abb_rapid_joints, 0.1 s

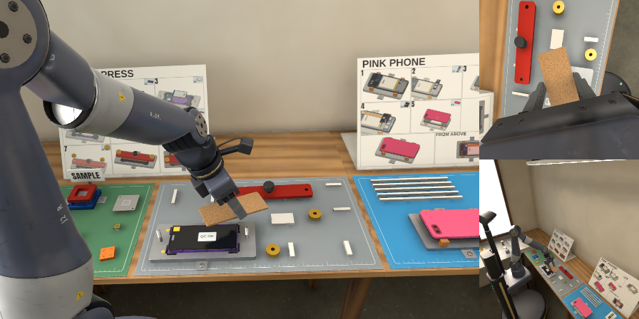R joints 38 16 113 -25 36 57, 321 -276 91, 7 -37 -93, -98 -22 1, 57. Torso joints 422. Base. Camera -196 -207 596, 79 -13 -60, -20 -98 -4
MoveAbsJ [38.3,16.1,113.2,-24.5,36.2,57.0], vmax, fine, tool0;
g_MoveTo 57.0;
Set_torso [422.5];
Set_base [0.0,0.0,0.0];

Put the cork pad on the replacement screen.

MoveAbsJ [30.4,13.8,117.6,-31.7,39.8,79.2], vmax, fine, tool0;
g_MoveTo 51.2;
Set_base [0.1,0.0,0.0];
